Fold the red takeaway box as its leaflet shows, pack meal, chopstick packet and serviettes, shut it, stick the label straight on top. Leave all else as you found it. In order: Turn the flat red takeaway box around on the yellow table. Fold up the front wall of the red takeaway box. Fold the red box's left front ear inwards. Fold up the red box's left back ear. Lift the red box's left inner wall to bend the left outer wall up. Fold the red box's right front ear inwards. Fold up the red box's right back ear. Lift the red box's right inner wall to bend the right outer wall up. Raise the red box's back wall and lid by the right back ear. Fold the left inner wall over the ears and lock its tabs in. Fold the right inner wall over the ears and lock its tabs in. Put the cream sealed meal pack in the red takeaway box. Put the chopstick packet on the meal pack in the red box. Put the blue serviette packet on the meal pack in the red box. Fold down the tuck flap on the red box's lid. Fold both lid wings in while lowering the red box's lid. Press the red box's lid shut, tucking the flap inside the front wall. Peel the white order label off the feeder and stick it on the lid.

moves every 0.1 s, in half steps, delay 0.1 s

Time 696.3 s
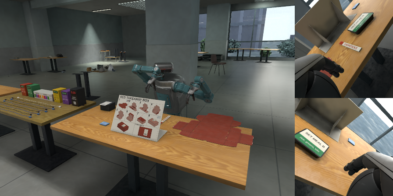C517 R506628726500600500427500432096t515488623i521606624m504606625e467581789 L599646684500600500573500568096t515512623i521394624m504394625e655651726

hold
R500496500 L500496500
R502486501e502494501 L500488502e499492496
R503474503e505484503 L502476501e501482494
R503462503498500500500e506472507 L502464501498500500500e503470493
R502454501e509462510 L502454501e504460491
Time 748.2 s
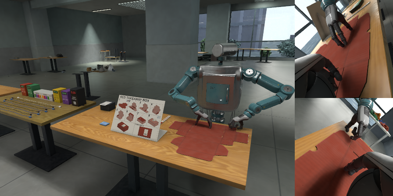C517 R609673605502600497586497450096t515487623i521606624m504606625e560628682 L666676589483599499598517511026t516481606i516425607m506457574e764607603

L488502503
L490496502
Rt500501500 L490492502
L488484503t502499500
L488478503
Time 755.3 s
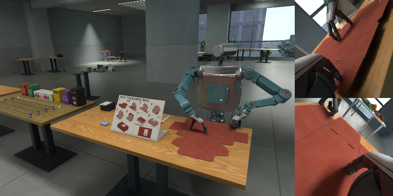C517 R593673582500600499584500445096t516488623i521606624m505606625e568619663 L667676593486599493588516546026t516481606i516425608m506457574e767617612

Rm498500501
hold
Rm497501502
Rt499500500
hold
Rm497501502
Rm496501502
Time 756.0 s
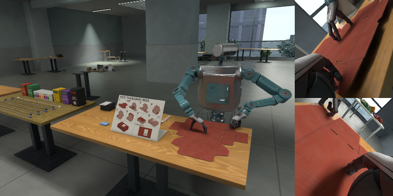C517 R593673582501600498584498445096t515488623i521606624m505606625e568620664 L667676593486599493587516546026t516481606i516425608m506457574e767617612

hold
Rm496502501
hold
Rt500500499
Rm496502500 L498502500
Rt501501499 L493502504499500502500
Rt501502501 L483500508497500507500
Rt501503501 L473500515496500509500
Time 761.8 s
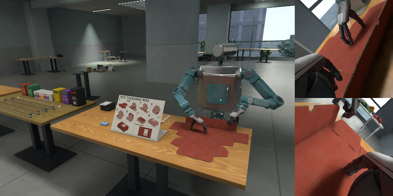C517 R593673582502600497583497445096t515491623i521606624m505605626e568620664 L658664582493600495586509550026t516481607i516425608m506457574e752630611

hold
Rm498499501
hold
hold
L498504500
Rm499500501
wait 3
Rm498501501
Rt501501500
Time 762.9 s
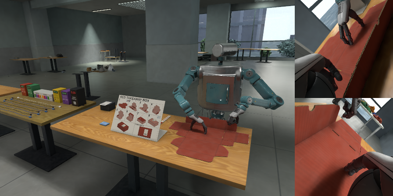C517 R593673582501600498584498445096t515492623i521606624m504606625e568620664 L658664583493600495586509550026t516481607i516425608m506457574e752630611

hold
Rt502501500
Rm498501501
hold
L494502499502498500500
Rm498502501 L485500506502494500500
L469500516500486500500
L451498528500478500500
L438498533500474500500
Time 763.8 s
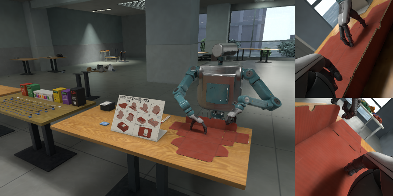C517 R593673582501600498584498445096t516492623i521606624m504606625e568620664 L653664585493600495582508556026t516481607i516425608m506457574e748633612

L430496533500472500500
Rt500500501 L426496528501474498500
L425494520501478498500e398522504
Rm498503500 L432494508503482495500
L440496492505488495500t501500500
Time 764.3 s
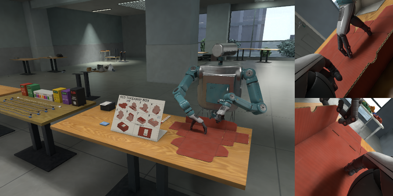C517 R593673582501600498584498445096t516492623i521606624m504605626e568620664 L635662593495600495568507573026t516482607i516425608m506457574e724644615

L453500476507494494500
Rt500500499 L467504465509498494500
L476510458509500494500t500500499
Rt500501500 L478516458507500494500
Rm499503501 L481520463507500494500t500499499
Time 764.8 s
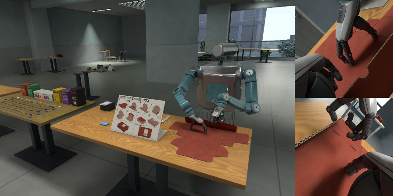C517 R593673582501600498583498445096t516493623i521606624m503607625e568620664 L625663586502600502565498576027t517482607i516425608m506457574e708642612

Rm500502501 L485524471507500494500t501499499
L488526476505500497500t500499500
L492528483503500497500
L495526489503500497500
L496530491
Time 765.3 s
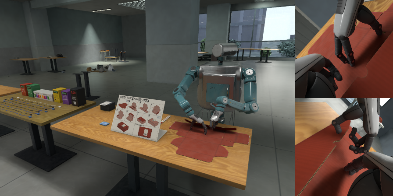C517 R593673582501600498583498445096t516493623i521606624m503607625e568620664 L622668580506600507565491576027t517482606i516425608m506457574e704640610

Rm501501501 L498530492501500498500t500499500
L498530492
Rm502500501 L500532492t500498500
L501532494
hold
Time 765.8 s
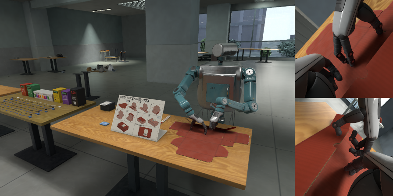C517 R593673582501600498583498444096t516493623i521606624m503608625e568620664 L621669580507599508565489576027t516483607i516425608m506457574e702639610

Rm503500501
Rm503499501 Lt500497499
Rt501500500
Lt500496499
hold
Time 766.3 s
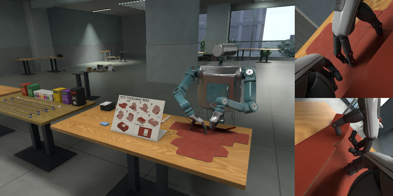C517 R593673582501600497583498444096t516493623i521606624m503607625e568620664 L621669580507599508565489576027t516483606i516425608m506457574e702639610

hold
Rm503498500
hold
Lt501496499
hold
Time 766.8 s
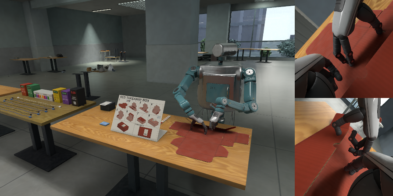C517 R593673582501600498583498444096t516493623i521606624m504607624e568620664 L621669580507599508565489576027t516482606i516425608m506457574e702639610

Rm503497502
Lt501495500
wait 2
Rm504497502
Lt501495499
Rm504496501 L501532494
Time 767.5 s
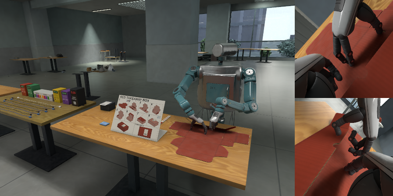C517 R593673582501600497583498444096t516493623i521606624m504607625e568620664 L621669580507599508565489576027t516482606i516425608m506457574e702639610

Rm503496501 L500534492t501494499
L498538490
L497540488
L498538490
L501522494
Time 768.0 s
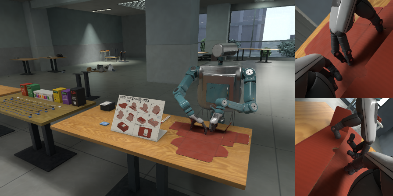C517 R593673582501600498583498444096t516492623i521606624m505607625e568620664 L621672579507599508564489576025t516481606i516425608m506457574e702639610

L503508497t501496500
Rm501496502 L503498497
Rt500501500 L504486499499502502500
L507474504497502505500
Rt499501500m500496502 L513470513495502505500t500498500
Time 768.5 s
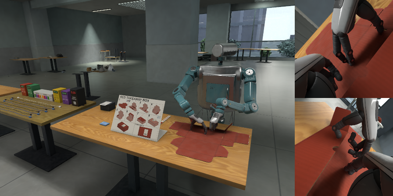C517 R592673582501600498583498444096t517492623i521606624m505607625e568620664 L622670579506600507565491575024t517479606i516425608m506457574e703639610

L520470522493502506500
L533474527491504506500t499499500
L546482528490506509500t499500501e562512508
Rm500496501 L557488525488508511500t499501501e578510510
L562494518490510511500t499502501e587506510
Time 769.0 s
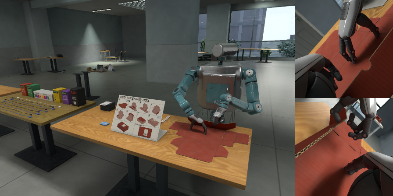C517 R593673582501600498583497444096t516492623i521606624m505607625e568620664 L630663585499600499568501573023t517479607i516425608m506457574e712642611

L565500505494514508500t499502500
Rt499502501m500496502 L564504493497520505500t499502500
L563506481499522502500
L561508473500524500500
Rt499502500m500496501 L560510469500526500500
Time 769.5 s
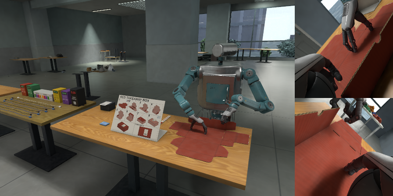C517 R593673582501600498583498445096t516492623i521606624m504606625e568620664 L646663584493600495579509561026t516481607i516425608m506457574e736640612

L555510471500524500500
Rm499496501 L542508478502516500500t500500499
L527506483502510500500
L512504491
Rm500496502 Lt500501500
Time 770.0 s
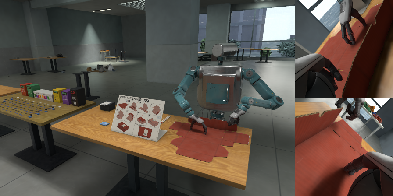C517 R593673582501600498583498445096t516492623i521606624m504606625e568620664 L658664579492600496587509548026t517481606i516425608m506457574e751631610

hold
hold
Lt499500500
hold
Lt500499500
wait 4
L496510493500504500500t499500500
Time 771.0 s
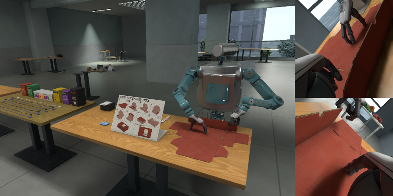C517 R593673582501600498583498445096t516492623i521606624m504606625e568620664 L658664579492600496587509548026t517481606i516425608m506457574e752630610

L490518484500510500500
L475520471500520500500
L462516462500528500500
Rm500496502 L450510463500534500500
L441502469500538500500
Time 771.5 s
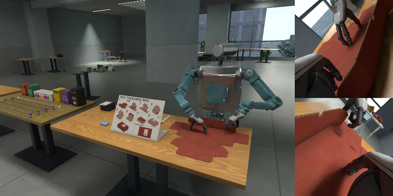C517 R593673582501600498583498445096t516492623i521606624m504606625e568620664 L652668573492600497594509533026t516481606i516425608m506457574e747630607

L436492480500538500500
L435488493500538500500
L437490511500538500500
L442494524500538500500
L452498538500538500500
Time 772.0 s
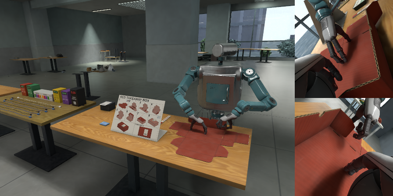C517 R593673582501600498583497445096t516492623i521606624m504606625e568620664 L635666571492600500600508499026t516482607i516425608m506457574e729628598

L461500544500538500500
L468502549500540500500t501500500
L475506549502540500500
L483508549502538500500
L489510550500536500500
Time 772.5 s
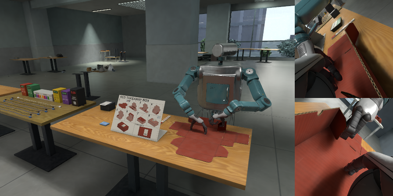C517 R593673582501600498583497445096t516492623i521606624m504606625e568620664 L626666584492600503593508463026t516482607i516425608m506457574e718627596

L497510546500532500500
L499506539502526500500
L504504532502518500500
L505502521500512500500
L503500505500502500500
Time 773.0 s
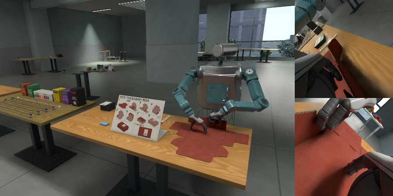C517 R593673582502600498583497445096t516492623i521606624m504606625e568620664 L626667595493600505581509442026t516482607i516425608m506457574e714628597

L499496486500492500500
L497494464500480500500
L498492447500468500500
L503494442500462500500
L509496442500460500500
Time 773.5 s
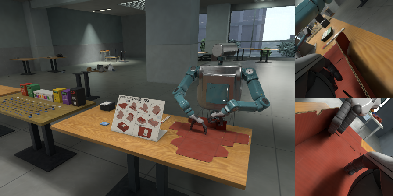C517 R593673582501600498583497445096t516492623i521606624m504606625e568620664 L626666588493600504589508456026t516482607i516425608m506457574e716628596

L518500446500460500500
Rm499497502 L525502449500460500500
L528500446500464502500
L528498438501468504500
L525498422500474508500
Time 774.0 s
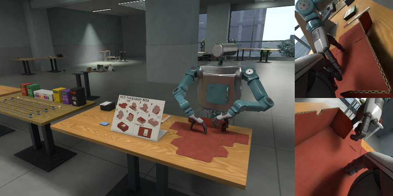C517 R593673582502600497583497445096t516492623i521606624m504606626e568620664 L632665573491600501599509489026t516482607i516425608m506457574e723627596

L519498409501482512500
L515506400500490510500
L511516399499494506500
Rm500497501 L509526399
L510530403
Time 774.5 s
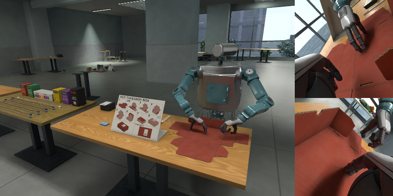C517 R593673582502600497583497445096t516492623i521606624m504606626e568620664 L636666549483599501599517502026t516482607i516425608m506457574e722625594

L508528420
L505522443498500500500
Rt500502500 L503512470
hold
hold
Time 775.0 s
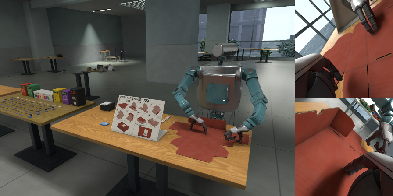C517 R593673582501600498583497445096t516492623i521606624m504607625e568620664 L638671534482598500598518501026t516482607i516425608m506457574e707617590

hold
Rm499496501
hold
L501504498
Rt500502501
Rm500496502
hold
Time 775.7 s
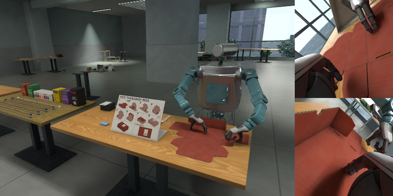C517 R593673582501600498583498445096t516491623i521606624m504606625e568620664 L638671534483598500598517501026t516482607i516425608m506457574e707617590

hold
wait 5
Rm500496502 L500506498
L498512499
L498520499
L496526501
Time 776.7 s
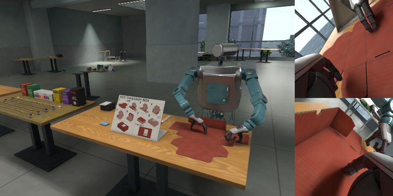C517 R593673582501600498583498445096t516492623i521606624m504606625e568620664 L638673534483598500598517501026t516482607i516425608m506457574e706617590

L494524501
L491518504
L487510505
L485506508
L487504507
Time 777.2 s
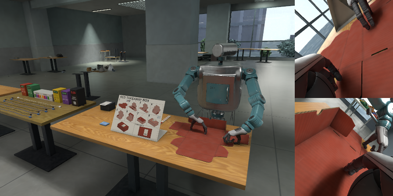C517 R593673582501600498583498445096t516492623i521606624m504606625e568620664 L636677535483598499598517501026t516482606i516425608m506457574e703618591

L487504507
Rm500497502 L489498505
Rt500502500 L489490505
L489480505t503498499
L487474505
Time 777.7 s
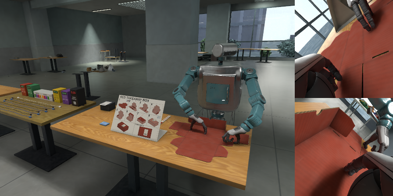C517 R593673582502600497583497445096t516491623i521606624m504605626e568620664 L635675535483599499599517501028t514483607i516425608m506457574e704618591

L483468508t504497499
Rm499499501 L480462511t504497498
Rt500500501m499500501 L471460515
Rm499501501 L464462521t504497499e503492495
Rt500501500 L455468525
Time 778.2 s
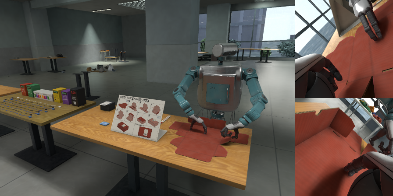C517 R593673582501600497583497445096t516492623i521606624m504603626e568620664 L631665537483599499599517501026t516481606i516425608m506457574e706618590

Rt500501500m500503501 L451478528t504498499
L446488531
Rm500504500 L444500532502500500500t503500500
L446512531
Rm500504500 L447524529t501503502
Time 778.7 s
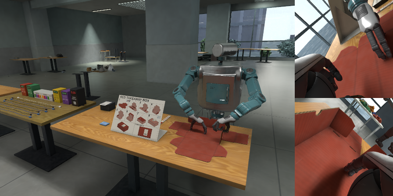C517 R592673582501600498583498445096t516493623i521606624m504604626e568620664 L618658545483599500599517501022t518478604i516425608m506457574e703616590

Rm500504500 L453534528t501504502
L454534523t499503502
Rm500505500 L461536519t498502501
L467538516t498502501
Rm500506500 L474538512t498501500
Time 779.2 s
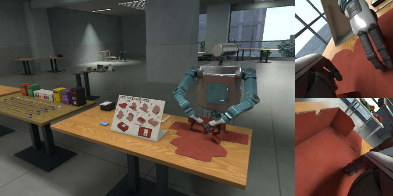C517 R592673582501600498583498445096t516494624i521606624m504605625e568620664 L607666551483599500599517501027t518482607i516424608m506457574e693617594

L481538509
Rm499506500 L487534505t499500500
L491528504
Rm499507500 L498510499
L508492492t500499500
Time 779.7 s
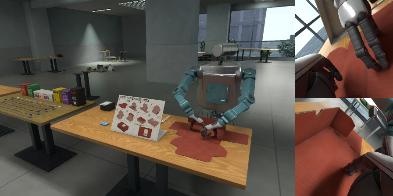C517 R592673582501600498583498445096t516494624i521606624m504605625e568620664 L603674553483599500599517501027t516483607i516424608m506457574e687618597

L521468483
L531448476
Rm499507500 L545444475
L557450478
L576464482e581504479
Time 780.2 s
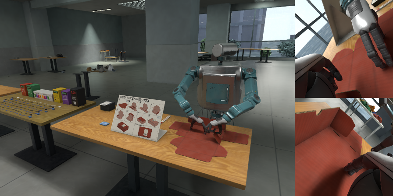C517 R592673582501600498583498445096t516494624i521606624m504607625e568620664 L611663549483599500599517501026t516482607i516424608m506457574e695618593

Rt499500500 L589474487e593506484
Rm500503500 L599490493
L601500494
Rm501500500 L601516494
Rm501499500 L600530495502498500500
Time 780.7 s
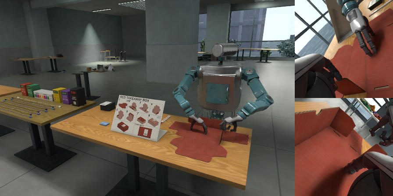C517 R593673582501600498583499445096t516493623i521606624m503611625e568620664 L636659547483599499599517501026t516482607i516424608m506457574e718620591

Rm501498500 L598538495
Rm501497501 L598540495500498500500
Rt499501500 L594540496500498500500
Rm501496502 L587538496500498500500
Rm501495502 L569528496502498500500
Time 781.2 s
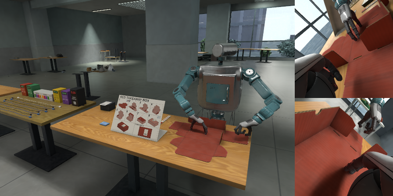C517 R593673582500600499583499444096t516492623i521606624m504610624e568620663 L662668546482598499598518503026t516482607i516424608m506457574e738623597

Rm501494502 L547520497
L522512499
Rm501493502
hold
Rm501492502
Rm501491502
hold
Rm501490502 L498500499
hold
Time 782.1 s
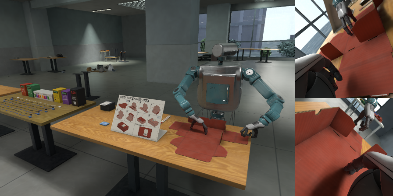C517 R593673582501600498583498444096t516491623i521606624m504609625e568620664 L670671546483598500598517504026t516482607i516424608m506457574e745624600

Rm501489502
hold
Rm502488502
Rm502488503
hold
Rm502487503
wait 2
Rm501487502
Rm501486502
hold
L498504499
Rm502486502 L496508499
Rm502485502 L494514499
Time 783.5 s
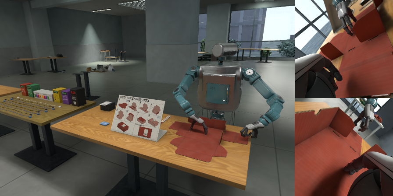C517 R593673581501600498583498445096t516491623i521606624m504608625e568620664 L670672546483598500598517504026t516482607i516424608m506457574e744624600

Rt499503500 L494520501
L492524502
L490522502
L486516503
Rm500489502 L485508506
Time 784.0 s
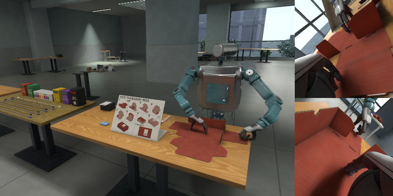C517 R593673581501600498583498445096t515492622i521606624m505604625e568620664 L668677546483598500598517504026t516482607i516424608m506457574e742626600

L485504508500502500500
Rm500490503 L487504507
L489500507
Rt500499501m500493502 L491494504500500500500t502499500
Rt500496501m500496502 L492488502
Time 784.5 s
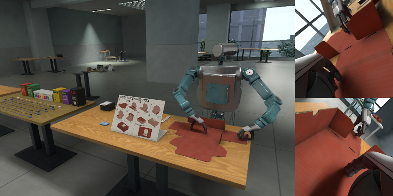C517 R593673582502600497583497445095t515493623i521606624m505600626e568620664 L665676548483599500598517503027t515482607i516424608m506457574e741626600

Rm500497502 L494480501
Rt501497500m500499501 L493472504t502498499
Rt501497499m500500501 L487466505
Rt501497499m500501501 L481462509
Rm500503501 L474460512e504486491
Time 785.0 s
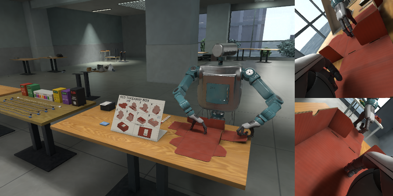C517 R593673582502600497583497445096t515488623i521606624m505600626e568620664 L664670548483599499599517503027t516483607i516424608m506457574e742624600

Rt500501500m499504501 L471464515t502497499
Rt500501500m499505500 L473472515
Rm499506500 L483486508t502497499
Rm499507500 L498502499t502497499
Rt501500500 L512516491
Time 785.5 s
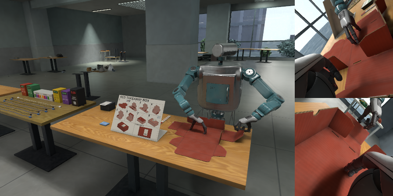C517 R592673582501600497583497445096t515488623i521606624m504602625e568620664 L660662551483599499599517503026t517481606i516424608m506457574e743622598

Rm499508500 L527526483t500499500
L532532480t499501501
Rm499508500 L528534481500502502500t499502501
Rm499507500 L520536487499506506500
Rt499500500 L513540495500508508500
